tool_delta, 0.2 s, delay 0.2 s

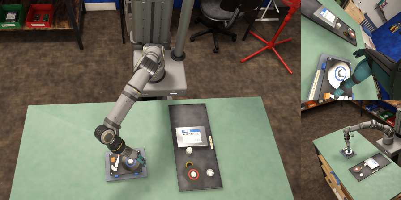R -47 1109 337, 0 100 0, 90 0 -43, 81, tips 13 -22 97, 18 100 98, 3 100 99. Base. Camera 1190, 3 87 50, 100 -3 0

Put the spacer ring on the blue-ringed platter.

R535603494498501525500t500507504i500480507m500481506 B500500500
